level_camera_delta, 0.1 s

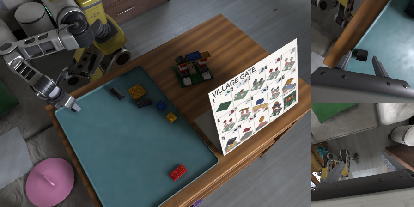R -863 848 1151, 0 100 0, -55 0 83, 110. L -399 918 539, 11 98 18, 86 0 -52, 62. Base. Camera 1735, -4 86 51, 100 4 0

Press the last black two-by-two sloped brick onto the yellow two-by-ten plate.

R500500500500500500500 L500506500500500500500 B500500500
